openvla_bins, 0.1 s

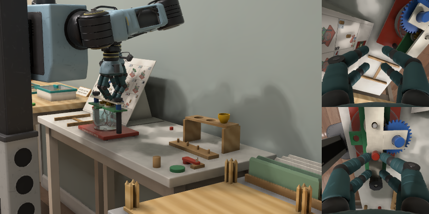R -184 -42 1773, 0 98 18, 84 -10 53, 13, tips 18 -14 131, 19 15 131, -19 15 131, -19 -14 131. L -189 -93 1932, 0 98 18, -55 15 -82, 22, tips 19 19 131, 19 -19 131, -19 -19 131, -19 19 131. Base. Camera 430, 0 -98 -18

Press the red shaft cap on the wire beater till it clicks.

128 128 128 128 128 128 21 128 126 128 128 129 128 128 127 128 128 128 128 128 128 128 128 128 128 50 128 128 128 128 128 128 128 128 128 128 128 128 128 128 128
